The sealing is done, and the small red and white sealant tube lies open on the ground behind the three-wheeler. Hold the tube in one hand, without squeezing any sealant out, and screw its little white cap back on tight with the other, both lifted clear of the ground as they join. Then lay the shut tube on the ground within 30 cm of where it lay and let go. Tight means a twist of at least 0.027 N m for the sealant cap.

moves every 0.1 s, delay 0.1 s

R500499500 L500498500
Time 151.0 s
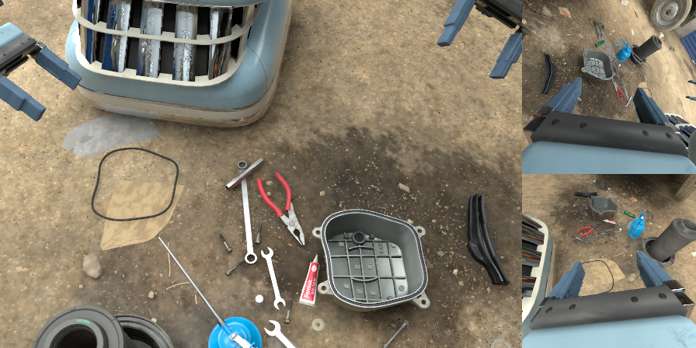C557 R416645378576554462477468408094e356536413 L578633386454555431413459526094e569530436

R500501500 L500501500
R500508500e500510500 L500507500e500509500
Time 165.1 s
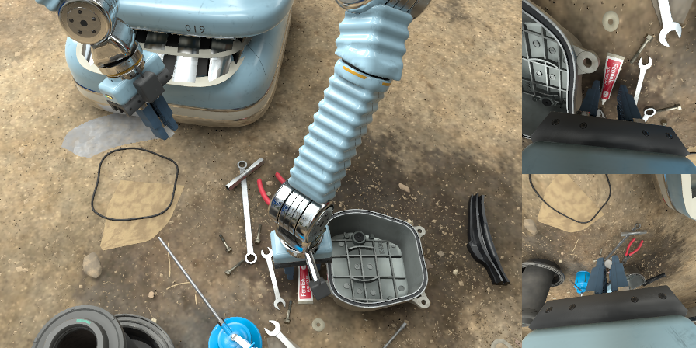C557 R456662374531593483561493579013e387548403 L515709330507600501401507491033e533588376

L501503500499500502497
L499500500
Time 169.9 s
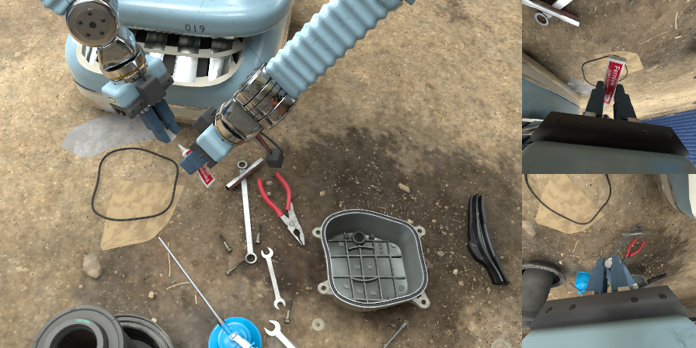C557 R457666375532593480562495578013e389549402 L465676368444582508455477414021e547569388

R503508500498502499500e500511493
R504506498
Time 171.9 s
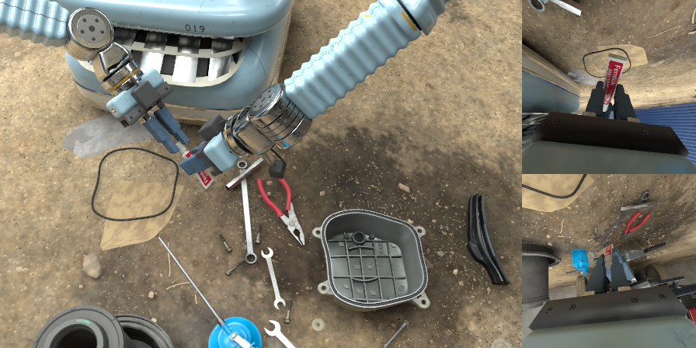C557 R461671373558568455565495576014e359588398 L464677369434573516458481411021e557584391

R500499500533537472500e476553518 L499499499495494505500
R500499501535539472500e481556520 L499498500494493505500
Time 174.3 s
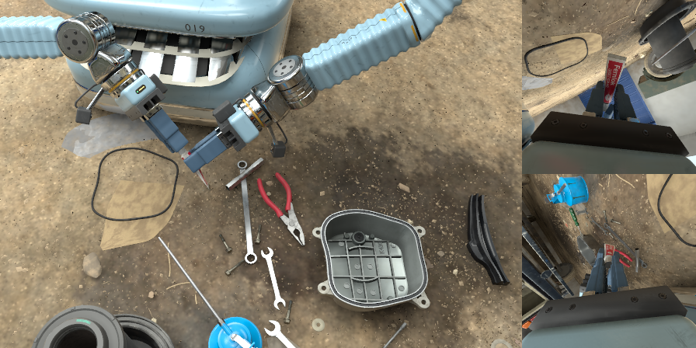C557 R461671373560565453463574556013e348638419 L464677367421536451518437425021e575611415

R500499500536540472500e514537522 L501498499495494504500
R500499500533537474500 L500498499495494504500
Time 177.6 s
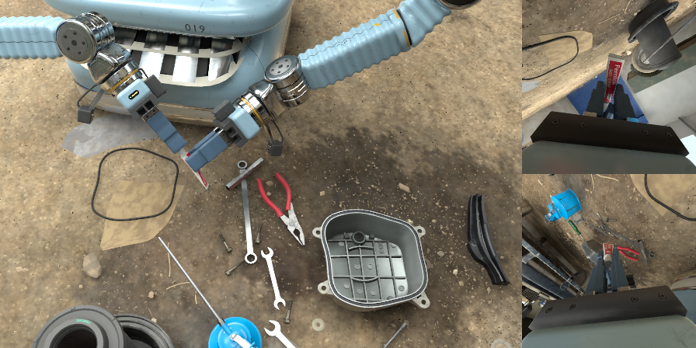C557 R461671373560565453477570568013e348638419 L464677367424528441528433432020e576621422

R499499500511513491500
R500499501515517488500
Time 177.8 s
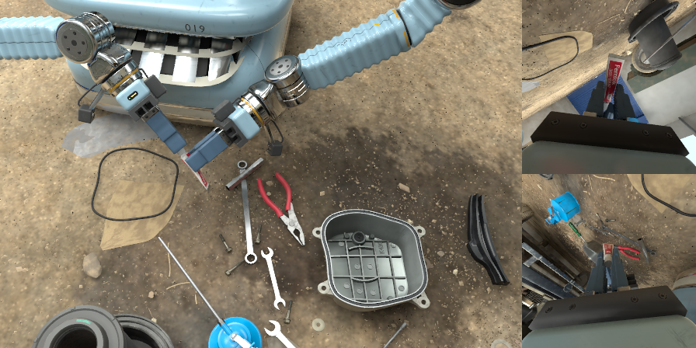C557 R461671372560565453483567572014e349639420 L464677367424528441528433432020e576621422

R500499501517518487500
R500499501518518487500 L500498500
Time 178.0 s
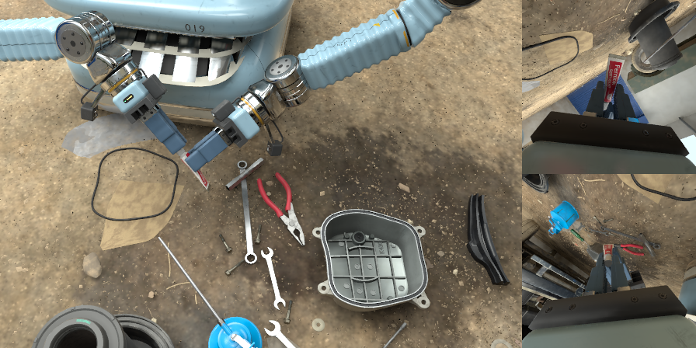C557 R461671372560565453498560580014e350644423 L464677367424528441528433432020e576621421

R499499500516517488500
R499500501510511492500
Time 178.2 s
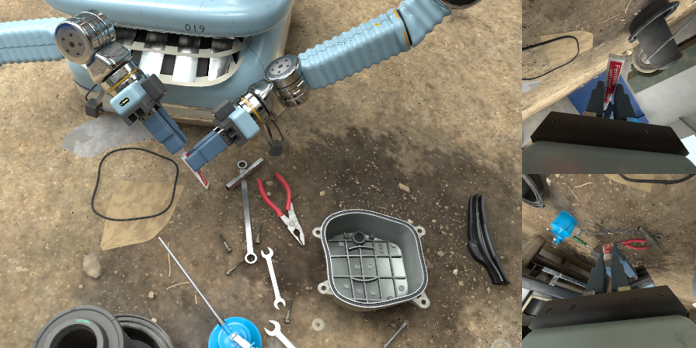C557 R461671372560565453513550586014e352649426 L464677367424528441528433432020e576621421

hold
R500500501
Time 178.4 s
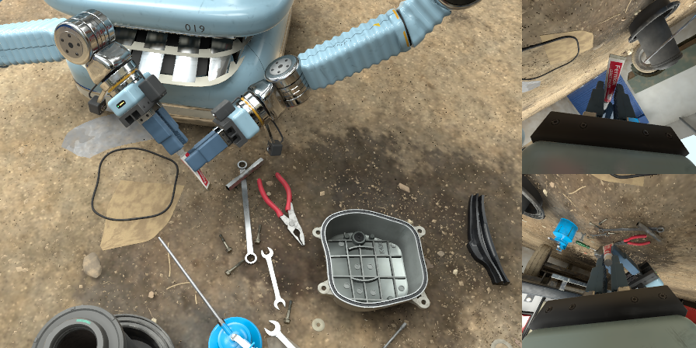C557 R461671372560565453521544587013e354652428 L464677367424528442528433432020e576621421

hold
hold
R500500501501500500521
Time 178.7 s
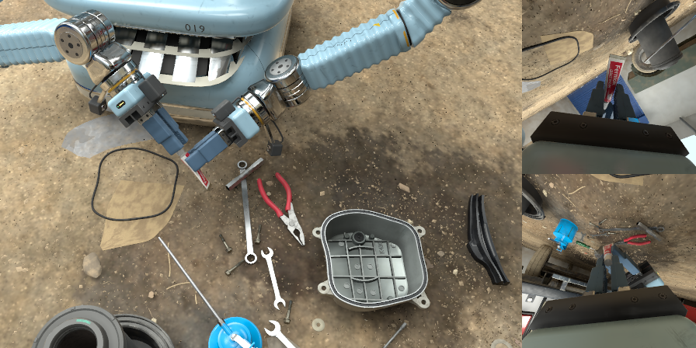C557 R461671372560565453521544587013e354653428 L464677367424528442528433432020e576621421

hold
hold
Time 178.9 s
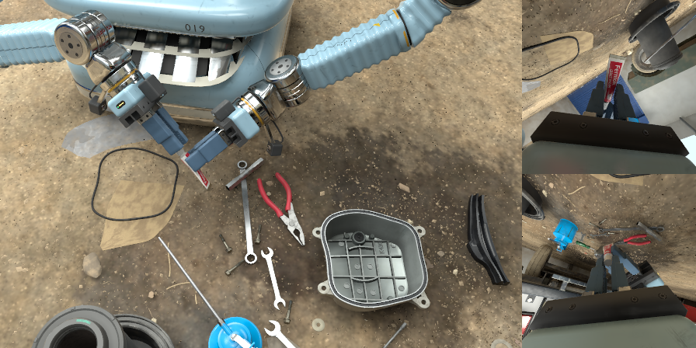C557 R461671372560565453521543588022e354653428 L464677367424528441528432432020e576621421

hold
R500498501
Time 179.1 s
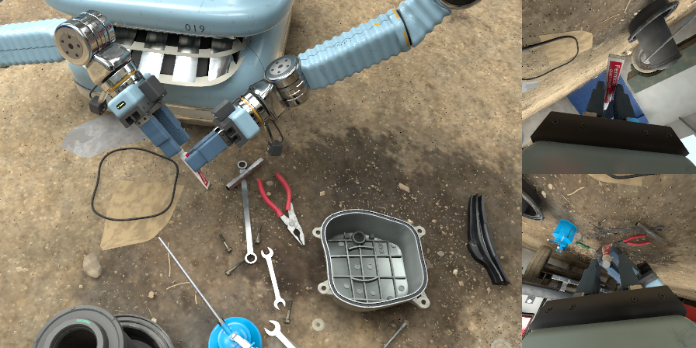C557 R461671373560565454521543588034e354653428 L464676367424528441528433432020e576621421

R499497501
R497495502
R494492504
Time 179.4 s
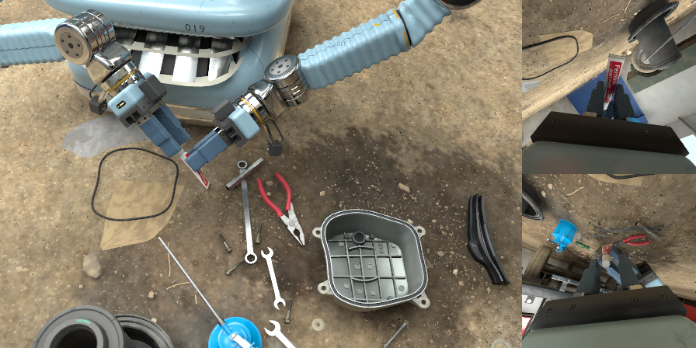C557 R461671373560565454521543588034e354653428 L464676367424527441529433432020e576621422

R490488508 L500499500501500500500
R486482512 L500501498503499498500
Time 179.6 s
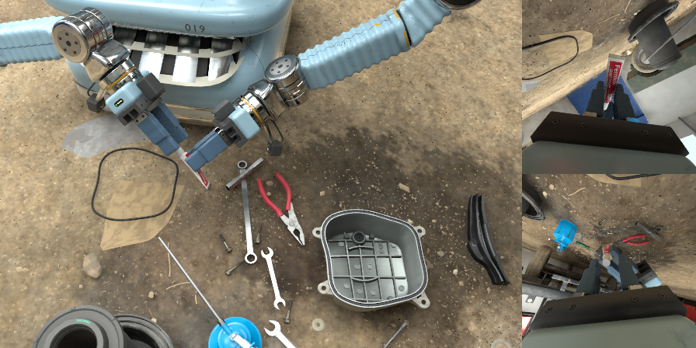C557 R460670373560565454521543588034e353652429 L464676367424527441529433432020e576621422

R481478515 L499504496506498495500
R479476516 L499507493510497492500
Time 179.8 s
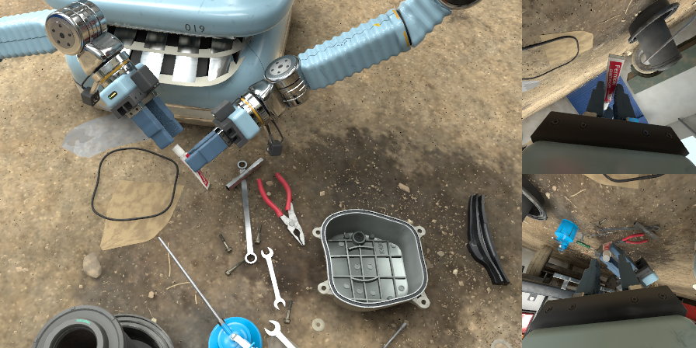C557 R457667376560565453521543588034e350651430 L464677367424529441528434431020e575620420

R481479515 L500511491514495490500
R486483512 L500513488517493487500
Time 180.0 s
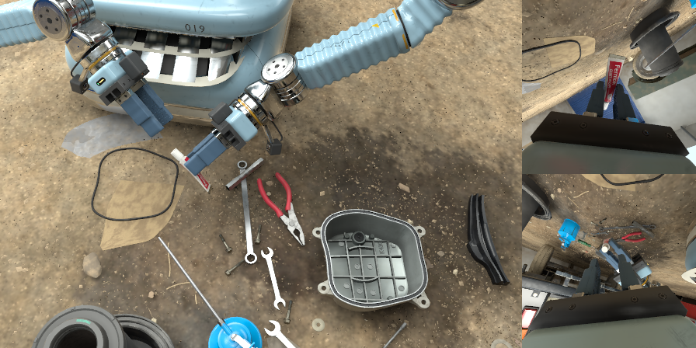C557 R453662379560565453521543588034e346649432 L464678366427536442527437427020e573615413

R492489507 L500514489517492486500e460451443
R497494503e497497501 L500512490515492487500e455451448
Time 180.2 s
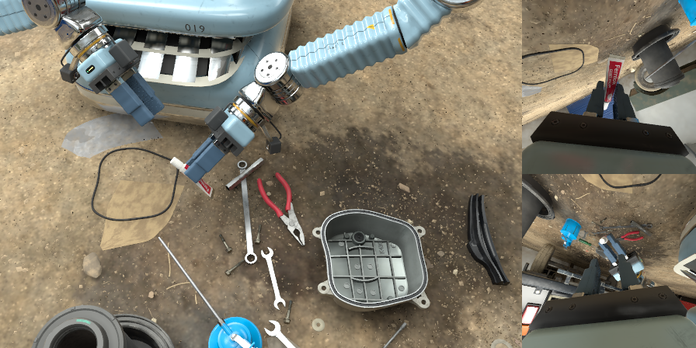C557 R450659381560565453521543588034e343647433 L464681364433548444525443422020e568607403

L500512492514493489500e441446449
L500511493513493489500e419434448
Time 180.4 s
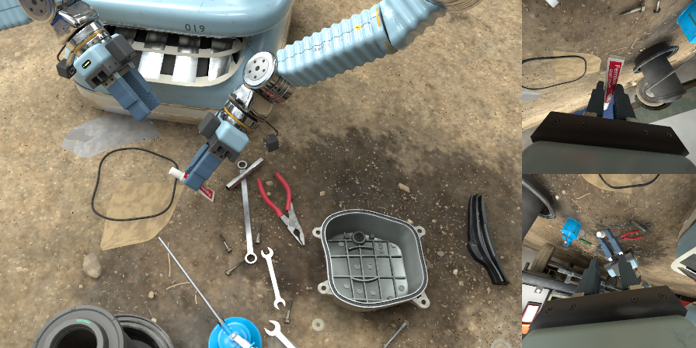C557 R449658382560565454521543588034e343646434 L464684362440559446525450417020e560597393

L500509493512493489500e398430454
L501507492511493490500e386435468
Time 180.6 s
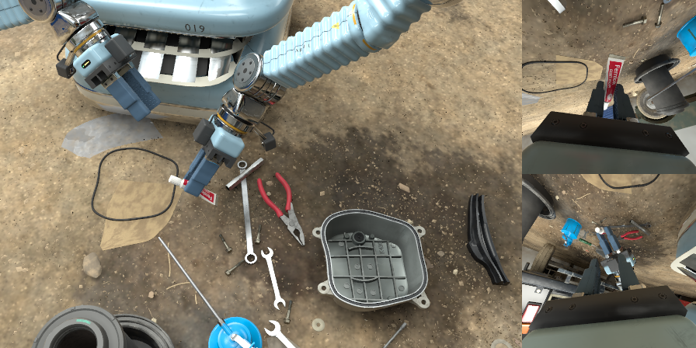C557 R449658382560565454521543588034e342646434 L464687360447568449525456414020e546586383

L502507490511493490500e382446485
L502508490512492488500e383459500
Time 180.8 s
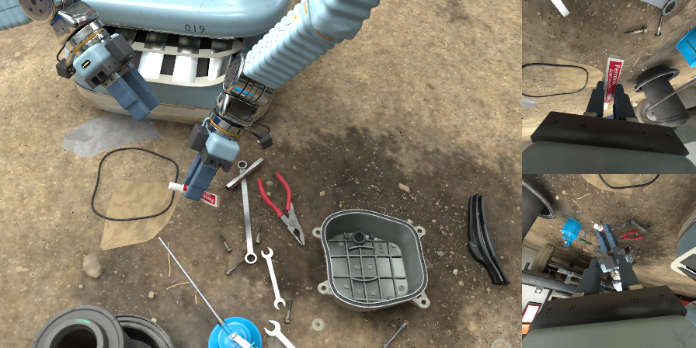C557 R449658382560565454521543588034e343646434 L464689359454575452527460412020e525573376

L502509489513491486500e394472511
L502509489514489485500e407483518
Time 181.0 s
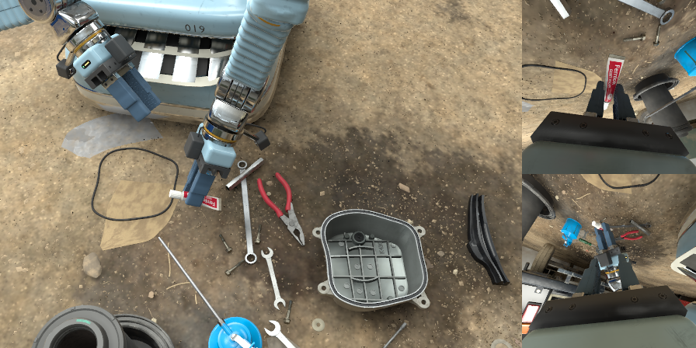C557 R449658382560565454521543588034e343646434 L464691357461581456528466410020e503565375

L502511489515488484500e424494520
L502513490514488483500e441502517
